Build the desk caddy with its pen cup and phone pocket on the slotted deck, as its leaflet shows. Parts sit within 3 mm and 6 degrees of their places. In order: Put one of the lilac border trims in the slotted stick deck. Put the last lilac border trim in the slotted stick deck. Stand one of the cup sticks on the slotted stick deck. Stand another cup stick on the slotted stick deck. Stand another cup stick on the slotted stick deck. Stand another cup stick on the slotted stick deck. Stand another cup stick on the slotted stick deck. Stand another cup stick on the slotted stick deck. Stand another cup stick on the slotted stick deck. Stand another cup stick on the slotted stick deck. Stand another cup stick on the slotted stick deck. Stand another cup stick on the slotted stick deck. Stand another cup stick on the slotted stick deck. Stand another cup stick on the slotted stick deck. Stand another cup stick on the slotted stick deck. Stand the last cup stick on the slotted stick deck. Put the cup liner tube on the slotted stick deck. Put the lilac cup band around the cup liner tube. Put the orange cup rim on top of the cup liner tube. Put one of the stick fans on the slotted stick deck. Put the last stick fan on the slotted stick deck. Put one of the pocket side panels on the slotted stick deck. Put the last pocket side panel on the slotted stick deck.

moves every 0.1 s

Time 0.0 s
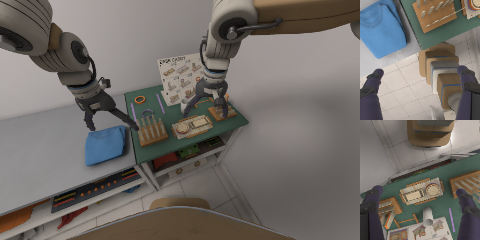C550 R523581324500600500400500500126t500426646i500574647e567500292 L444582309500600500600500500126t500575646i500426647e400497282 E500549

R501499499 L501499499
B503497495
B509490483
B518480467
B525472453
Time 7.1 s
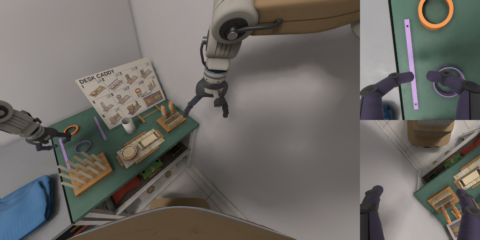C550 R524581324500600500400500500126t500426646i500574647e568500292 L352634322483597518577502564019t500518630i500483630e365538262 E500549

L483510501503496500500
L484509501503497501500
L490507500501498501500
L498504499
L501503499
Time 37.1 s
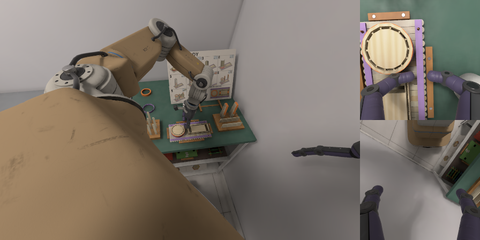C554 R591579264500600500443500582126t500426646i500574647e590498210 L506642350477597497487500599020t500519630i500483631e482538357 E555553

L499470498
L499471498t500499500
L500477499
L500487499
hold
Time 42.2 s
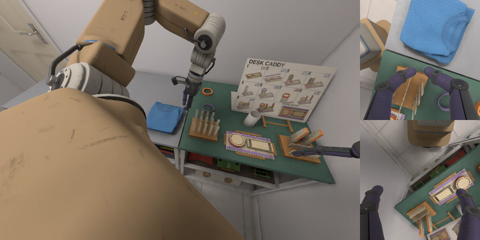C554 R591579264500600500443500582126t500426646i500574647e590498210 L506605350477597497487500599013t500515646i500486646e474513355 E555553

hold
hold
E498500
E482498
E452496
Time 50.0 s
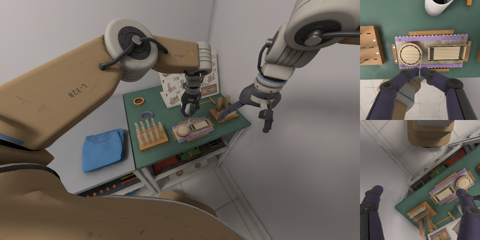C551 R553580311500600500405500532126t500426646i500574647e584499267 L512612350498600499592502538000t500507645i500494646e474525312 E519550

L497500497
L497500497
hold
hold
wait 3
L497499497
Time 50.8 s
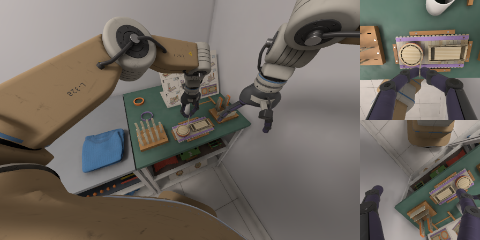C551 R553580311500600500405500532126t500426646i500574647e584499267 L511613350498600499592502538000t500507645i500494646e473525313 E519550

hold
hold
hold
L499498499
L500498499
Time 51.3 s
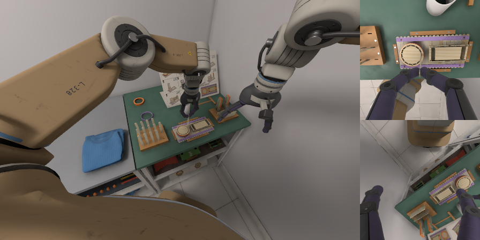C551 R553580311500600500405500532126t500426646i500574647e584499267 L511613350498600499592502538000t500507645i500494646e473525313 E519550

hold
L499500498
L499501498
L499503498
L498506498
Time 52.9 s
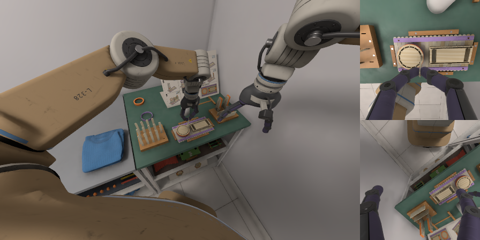C551 R553580311500600500405500532126t500426646i500574647e584499267 L511619350498600499592502538000t500508645i500493646e474530313 E519550

L499493498500496500500t500505500i500495500
L498488498500490500500t500506500i500493500
L497479498500481500500
L494473497500472500500i500497500
L484478494500467500500
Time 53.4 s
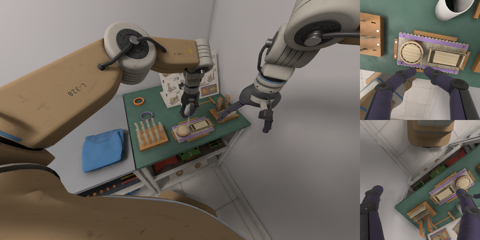C551 R553580311500600500405500532126t500426646i500574647e584499267 L511611350498600499579502562012t500515646i500486646e473526313 E519550

L472486492500465500500e463486517
L465493492500465500500e455486517
L462497491500464499500e455488514
L461499490500464500500e455494511
L461499490500464500500e459495507
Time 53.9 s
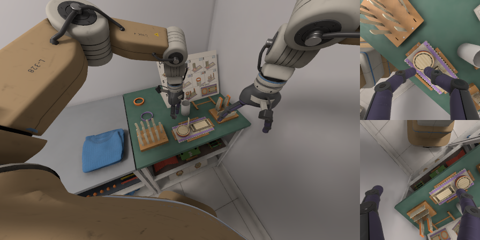C551 R553580311500600500405500532126t500426646i500574647e584499267 L493607347500600500524500597013t500515646i500486646e448519321 E519550

L462499490500464500500e462496504
L463500490499465500500e464498502
L467505491499469500500e469506502
L474512493500475501500
L485519496500485501500
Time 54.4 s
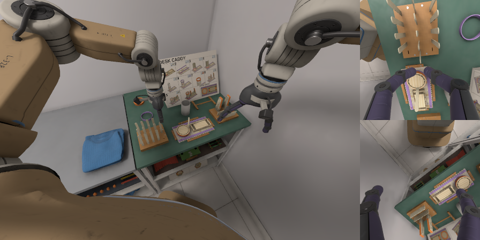C551 R553580311500600500405500532126t500426646i500574647e584499267 L476610343500600500466500594013t500515646i500486646e429520323 E519550

L495522498
L500518498
L501511498
L501504498
hold
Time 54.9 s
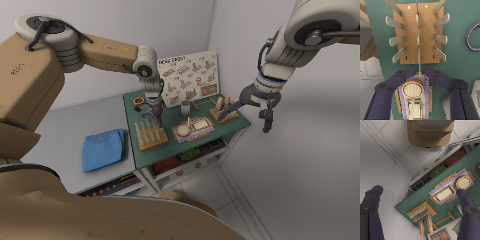C551 R553580311500600500405500532126t500426646i500574647e584499267 L474618342500600500462500592013t500515646i500486646e429525324 E519550

hold
hold
hold
L501498499
L502498499
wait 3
Lt500496500i500504500
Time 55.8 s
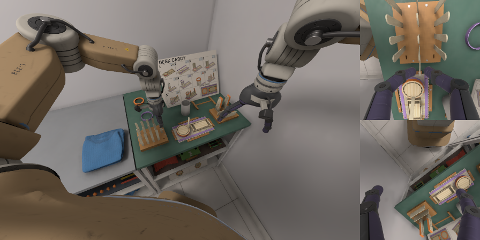C551 R553580311500600500405500532126t500426646i500574647e584499267 L475618342500600500462500592013t500515646i500486646e430525324 E519550

hold
Li500504500
Lt500496500i500504500
Lt500496500i500504500
Li500504500
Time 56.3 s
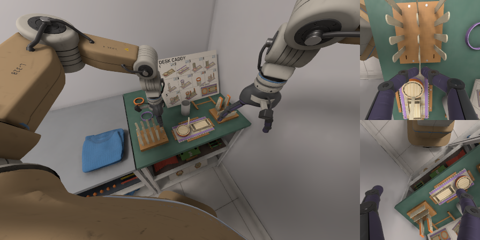C551 R553580311500600500405500532126t500426646i500574647e584499267 L475618342500600500462500592001t500509646i500491646e430525324 E519550

Lt500496500i500505500
Lt500499500i500503499
Lt500495498i500509496
Lt500491495i500514492
L500496499t500490495i500515492
L500491499t500489495i500515493
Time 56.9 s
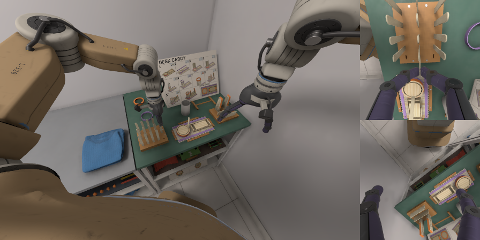C551 R553580311500600500405500532126t500426646i500574647e584499267 L474617343500600500462500592000t500507645i500494646e429525324 E519550

L501485499
L504480499
L507481501
L508489502
L508496502
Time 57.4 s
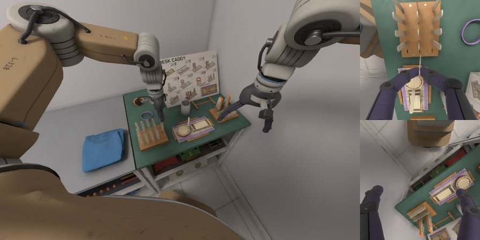C551 R553580311500600500405500532126t500426646i500574647e584499267 L477610344500600500462500592000t500506645i500493646e431521323 E519550

hold
hold
hold
hold
L505498500500505500500
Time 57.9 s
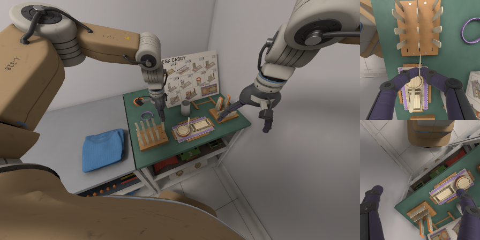C551 R553580311500600500405500532126t500426646i500574647e584499267 L478610344500600500462500593000t500506645i500493646e432521323 E519550

L511498502500512500500
L521499504500522500500
L529499506500531500500
L533499508499537500500
L535498508499539500500e546498491
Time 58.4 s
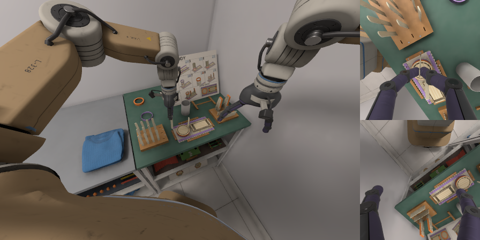C551 R553580311500600500405500532126t500426646i500574647e584499267 L491611348500600498513502599000t500506645i500493646e446520322 E519550

L536498508500540500500e550499487
L534498508500538500500
L532500508500532500500
L530501507501525499500
L520502504501514499500e530521487
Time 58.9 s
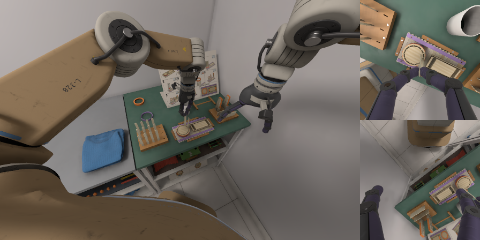C551 R553580311500600500405500532126t500426646i500574647e583499267 L508611353498600498565503576000t500506645i500493646e470523314 E519550

L508503501501505500500e516515494
L501502499e506506497
Le503503499
hold
hold
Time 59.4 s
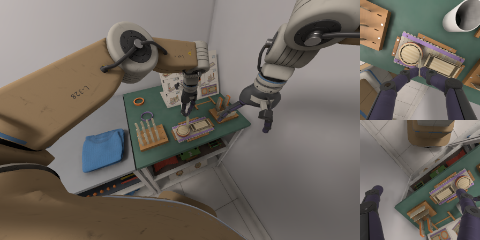C551 R553580311500600500405500532126t500426646i500574647e584499267 L510612353498600498567502575000t500506645i500493646e474527312 E519550

hold
hold
L497499497
L496499497
hold
L498499498
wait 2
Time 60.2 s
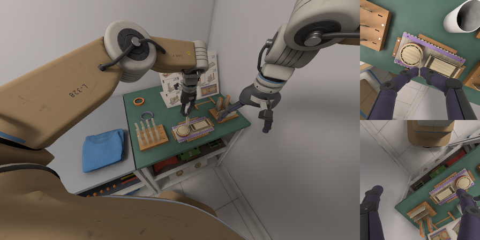C551 R553580311500600500405500532126t500426646i500574647e584499267 L509613353498600498566502575000t500506645i500493646e473526313 E519550

L499499497
hold
L499500497
hold
L498501498
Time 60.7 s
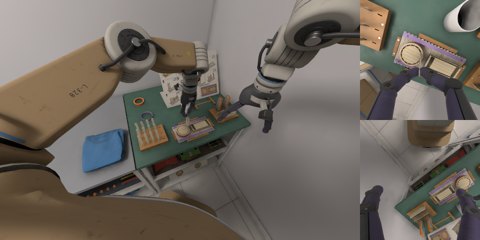C551 R553580311500600500405500532126t500426646i500574647e584499267 L509613353498600498566502575000t500506645i500493646e473527313 E519550

L498503498
L499506498
L499508498
L499510498
L499509497
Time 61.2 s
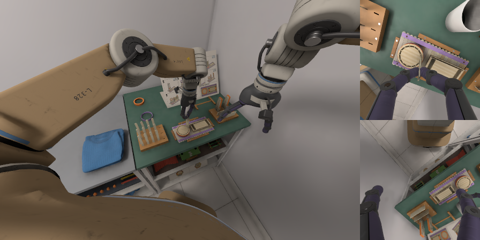C551 R553580311500600500405500532126t500426646i500574647e584499267 L509618353498600498566503575000t500506645i500493646e473529313 E519550

L498505497
L498501498
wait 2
Lt500493497i500512495
L499498498t500498499i500504498
Lt500501500i500499500
L498497498t500503500i500497500
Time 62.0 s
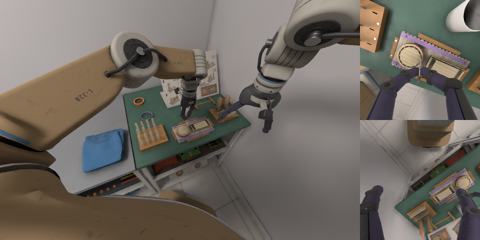C551 R553580311500600500405500532126t500426646i500574647e584499267 L509618353498600498566502575000t500508646i500492646e474530313 E519550

L498492498500496500500t500505500i500495500
L497484497500491499500t500507500i500493500
L493475494500483499500i500495500
L485471491500475500500
L472480483500471500500
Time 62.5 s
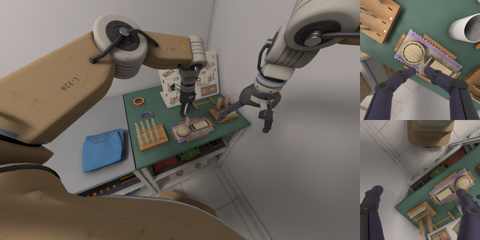C551 R553580311500600500405500532126t500426646i500574647e584499267 L507609351499600499547501588013t500515646i500486646e467523316 E519550

L460491476500469500500e445486519
L456496474500470500500e444490514
L456498473500471500500e449492508
L455499471499470500500e451494504
L456501472499470500500
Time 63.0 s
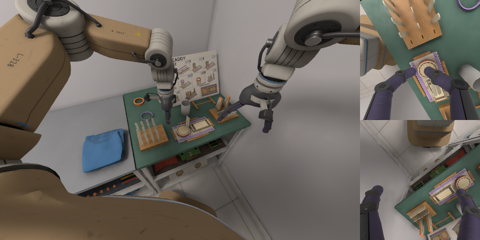C551 R553580311500600500405500532126t500426646i500574647e584499267 L485607338501600501492499600013t500515646i500485646e437517322 E519550

L461506475499474501500
L468513479499478501500
L482520487499487501500
L493523494
L499518498
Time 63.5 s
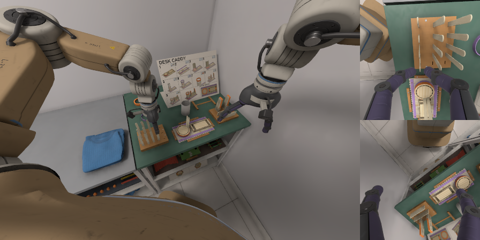C551 R553580311500600500405500532126t500426646i500574647e584499267 L472615331500600500462500592013t500515646i500485646e424523323 E519550

L500511499
L500504498
hold
hold
L501499499
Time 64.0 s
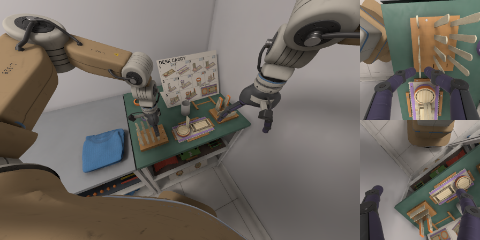C551 R553580311500600500405500532126t500426646i500574647e584499267 L471619330500600500462500593013t500515646i500485646e424525324 E519550

hold
Lt500496500i500505500
hold
Lt500496500
Lt500496500i500505500
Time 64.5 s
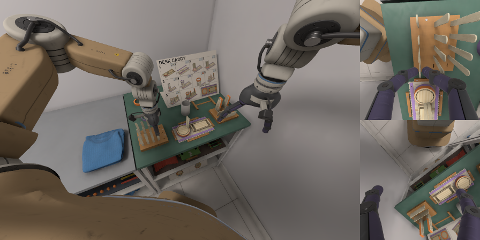C551 R553580311500600500405500532126t500426646i500574647e584499267 L472619330500600500462500593005t500511646i500490646e424525324 E519550

Lt500496500i500505500
Lt500496500i500505500
L500497499t500496500i500504500
L501493499t500497498i500505497
L502487499t500493496i500512494
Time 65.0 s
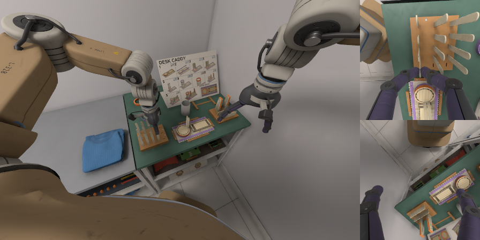C551 R553580311500600500405500532126t500426646i500574647e584499267 L472617331500600500462500593000t500508646i500493647e424524323 E519550

L504482500t500490495i500517491
L506480501i500515492
L508486501
L510493502
hold
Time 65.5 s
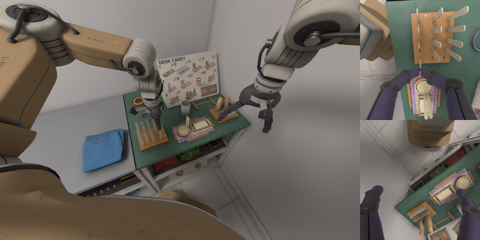C551 R553580311500600500405500532126t500426646i500574647e584499267 L475611332500600500462500593000t500507645i500494646e427520323 E519550

hold
hold
hold
L501498499
L503498501500501500500
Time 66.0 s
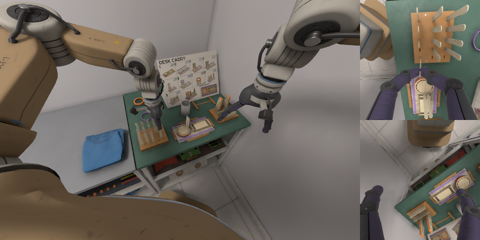C551 R553580311500600500405500532126t500426646i500574647e584499267 L475611332500600500462500593000t500507645i500494646e427521323 E519550

L507498504500504500500
L515499509500510500500
L525499516500516500500
L532499522500521500500e539498499
L536498525500525499500e547498496
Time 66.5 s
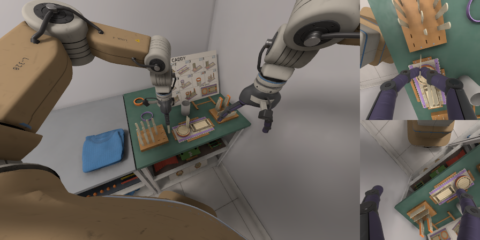C551 R553580311500600500405500532126t500426646i500574647e584499267 L487611341500600499488501599000t500507645i500494646e439520323 E519550

L538498527500526499500
L538499526500526500500
L535500524500523500500
L528501520501515500500
L520502513502508499500
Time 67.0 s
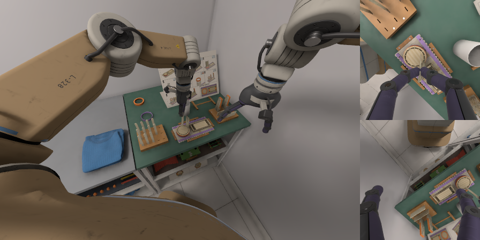C551 R553580311500600500405500532126t500426646i500574647e583499267 L504612354499600497526503597000t500507645i500494646e466524317 E519550

L510502505502504499500
L501502501
hold
hold
hold
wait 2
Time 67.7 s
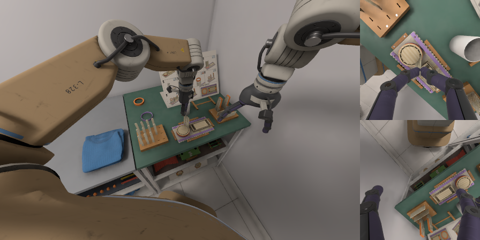C551 R553580311500600500405500532126t500426646i500574647e584499267 L506613355500600498528502596000t500507645i500494646e470527315 E519550

hold
hold
hold
L498499496
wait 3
L498499497
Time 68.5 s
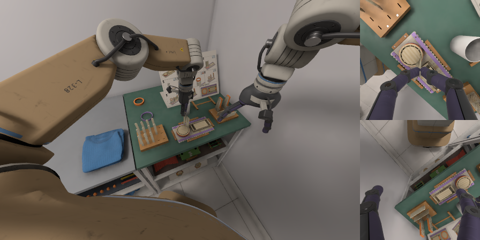C551 R553580311500600500405500532126t500426646i500574647e584499267 L506613354500600498528502596000t500507645i500494646e469526315 E519550

L498500497
L498502498
L498503498
L498506497
L499508497
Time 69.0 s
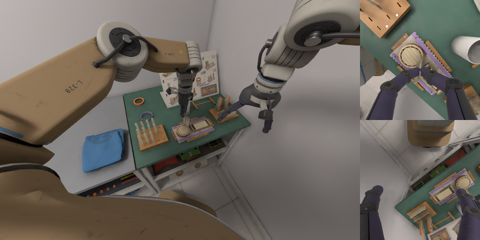C551 R553580311500600500405500532126t500426646i500574647e584499267 L505615354500600498528502596000t500507645i500494646e468527316 E519550

L499510498
L499510498
hold
L499501498
hold
hold
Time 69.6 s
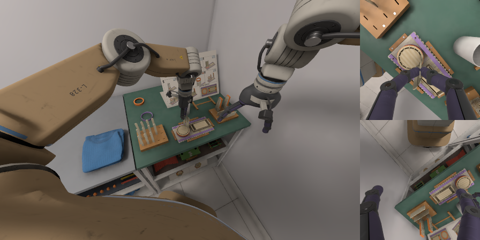C551 R553580311500600500405500532126t500426646i500574647e584499267 L506619354500600498528502596000t500507645i500494646e469530316 E519550

L499498498t500492496i500511495
Lt500497499i500504499
L498497498t500501500i500499500
L498496498500499500500t500503500i500497500
L498490497500496500500t500505500i500495499
L495485496500492500500t500507500i500493500
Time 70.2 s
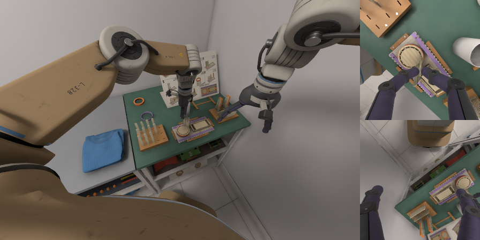C551 R553580311500600500405500532126t500426646i500574647e584499267 L505616354500600499524502597005t500511646i500490646e468529316 E519550

L480485491500486500500t500505500
L464487485500480500500
L453491481500477500500
L449495479500477500500
L449498478500477500500e442498506
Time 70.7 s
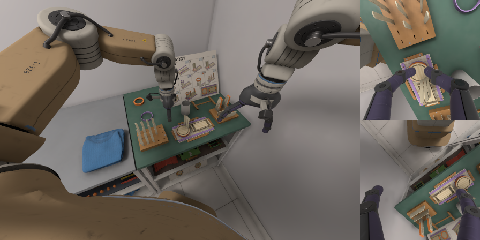C551 R553580311500600500405500532126t500426646i500574647e584499267 L485612346501600500486500599013t500515646i500485647e442523323 E519550

L450500479500478501500e448499501
L459507482499481501500
L470514486499486500500
L483515492499492500500
L494511496
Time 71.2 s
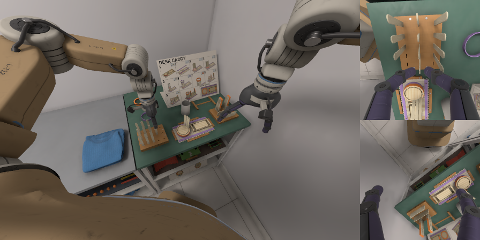C551 R553580311500600500405500532126t500426646i500574647e584499267 L468618340501600500461500592013t500515646i500485647e422526323 E519550

hold
L501500498
hold
L500499499
Lt500496500i500505500
hold
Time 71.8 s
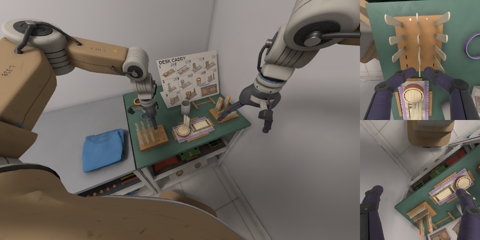C551 R553580311500600500405500532126t500426646i500574647e584499267 L468619340501600500461500592012t500515646i500486647e422527323 E519550

Li500505500
Lt500496501i500505500
Lt500496501i500505500
Lt500496500i500505500
L501497498t500498499i500502499
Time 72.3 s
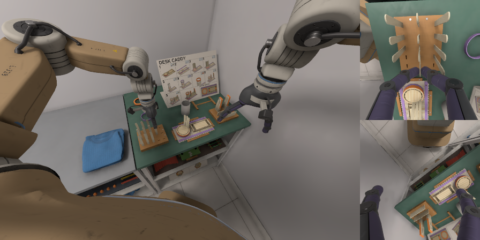C551 R553580311500600500405500532126t500426646i500574647e584499267 L468619340501600500461500592000t500509647i500492647e422527323 E519550

L501493498t500495497i500508496
L501487499t500491496i500513493
L503482500t500489495i500516492e506485498
L505480501e509480497
L508485501
